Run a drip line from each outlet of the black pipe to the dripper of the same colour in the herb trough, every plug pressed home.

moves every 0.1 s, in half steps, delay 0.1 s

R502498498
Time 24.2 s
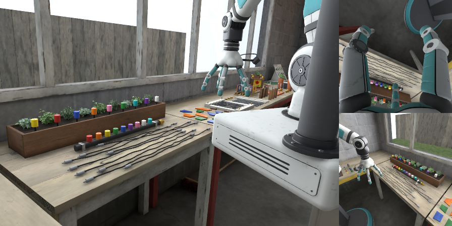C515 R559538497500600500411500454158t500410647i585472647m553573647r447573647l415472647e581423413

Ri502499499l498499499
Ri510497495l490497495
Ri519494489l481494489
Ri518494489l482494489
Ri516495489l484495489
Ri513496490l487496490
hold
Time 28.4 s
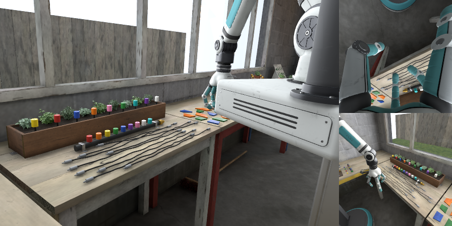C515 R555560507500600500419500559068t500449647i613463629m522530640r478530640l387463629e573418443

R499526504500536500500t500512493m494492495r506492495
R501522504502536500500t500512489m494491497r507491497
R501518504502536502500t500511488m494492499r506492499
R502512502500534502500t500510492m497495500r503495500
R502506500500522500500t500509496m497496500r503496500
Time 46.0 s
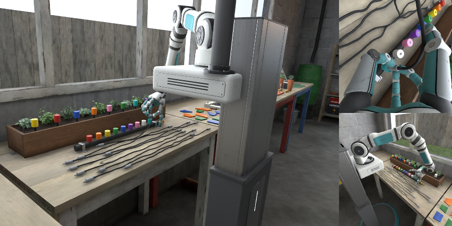C515 R475596590462577449421501561009t500487632i589471645m507510632r494511633l411471645e516465564

R506498503507500495500
R506498503
hold
hold
hold
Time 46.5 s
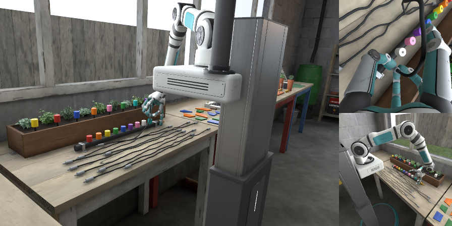C515 R475596591465581453421501561009t500488631i589471645m507509632r495512633l411471645e516463563

hold
hold
R500502498t500507495m496495495r503491494
R500506498
R501508496m495494495
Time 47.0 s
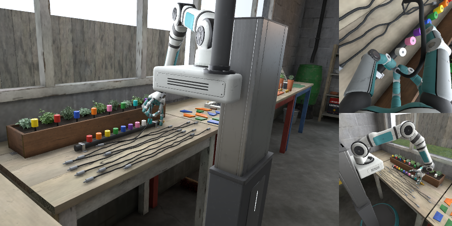C515 R475596591465581453421501561009t500488631i589471645m507509631r495512633l411471645e516463563

R501508496
Rr503491494
hold
hold
R500500498512500492500t500506496i502499499m496496496r502492494l498499499
R501498496523500484500t500502499i510496494m498499499r500495497l488496493
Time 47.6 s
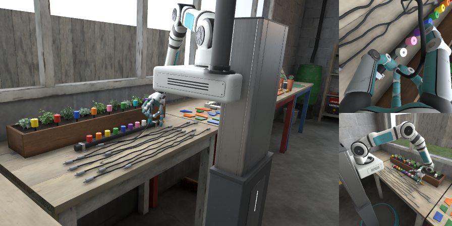C515 R475597591465581453421501561008t500489631i589471645m507509631r495512633l411471645e516464563

R501492496526500478500t500497501i516495490m501503501r497500499l481494488
R502488498526500478500t500496501i518494488m502505501r496501500l485495490
R502486498526498478500t500496501i516495489m502504501r496500499l488496491
R502484498528500479500t500497501r496500500l491497493
R502484500528500479500t500499501r498500500
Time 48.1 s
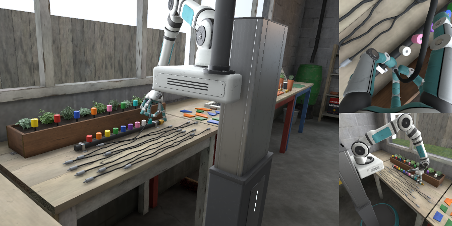C515 R476596591480594473421501561014t500485632i608465633m509512632r492513632l394465635e510452556

R502484498526500480500
R500486498526500480500r501500500
R500486498526500480500
R500490500516500489500
hold
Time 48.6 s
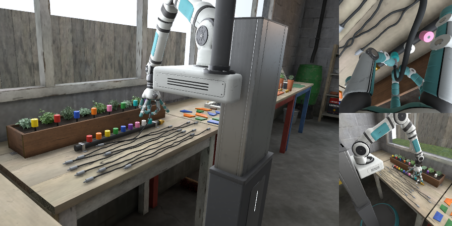C515 R477593592498600497421500561016t500484633i613463629m509513632r490513632l387463629e504443548

hold
hold
Rt500502499m499499500r501499500
Rt500506499m497496500r503496500
hold
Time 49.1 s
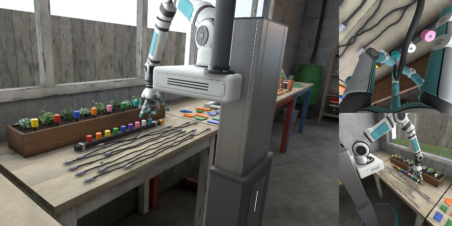C515 R477592592500600500421500561016t500484633i613463629m509513632r491513632l387463629e503442547

Rt500505500m497496500r503496500
R502500498t500505500m497496500r503496500
Rt500499500m497496500r500499500
R502500498m496496500
Rt500504497i499500501m497497497r503496497l501501501
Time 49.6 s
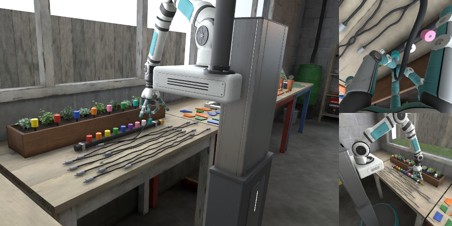C515 R477592592499600500421500561005t500490633i613463629m506508633r493509633l387463629e503442547

Ri498501502l502501502
Rl503501503
Rt500505497i498501502l504501503
R502502498i498501502m498498497r503496497
Rt500505497i498501502m498497497
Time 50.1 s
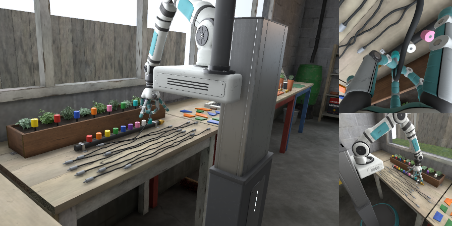C515 R477592592500600500421500561003t500491632i611464631m505507632r494508633l391465633e503442547

R502508498t500506496m497497497r504495496l503501503
R503514496i498500501l503501503
R503520494t500507495i498500501m497496496l504501503
R503522494m496495496r505494495l501500500
Rt500508495i496501503m496495496l500500499
